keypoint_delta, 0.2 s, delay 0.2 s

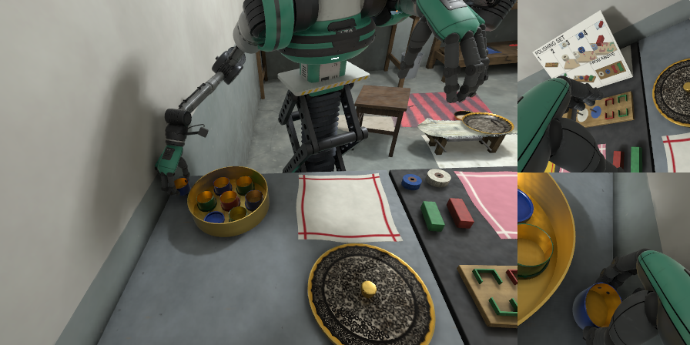R -327 545 621, -1 100 1, -41 1 -91, 47, tips 15 14 125, 24 76 126, 7 76 125, -10 40 60, -21 40 55. L 273 202 445, 0 100 0, -29 0 96, 96, tips 15 12 123, 21 -106 124, 4 -106 125, -13 -107 122, -28 -104 102. Base. Camera 586, -8 64 76, 99 12 0

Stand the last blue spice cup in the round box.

R512439482488500489517501510t501512499i499494499m500495499r500501497l500500497 L500500501 B500500500
